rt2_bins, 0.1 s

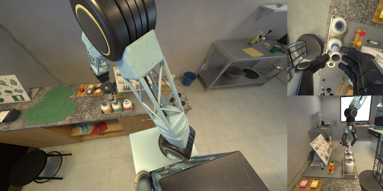R 536 322 268, 2 -1 -100, 100 2 2, 36, tips 0 -29 176, 30 22 177, 0 31 178, -30 22 177. Base. Camera 10 185 940, 56 -15 -81, -26 -97 0

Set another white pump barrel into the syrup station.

0 128 128 114 128 128 128 219 128 128 128 128 128 128 128 128 128 128 128 128 128 128 128
